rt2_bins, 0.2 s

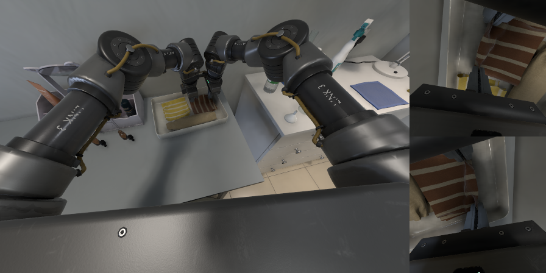R 707 -86 37, 19 9 -98, 96 20 21, 4. L 685 13 36, 21 0 -98, -96 -21 -20, 3. Base. Head -5 58. Camera 119 -6 554, 53 -5 -85, -9 -100 0

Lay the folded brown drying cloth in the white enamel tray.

0 135 129 124 128 128 128 247 134 129 124 128 128 128 255 128 128 128 128 128
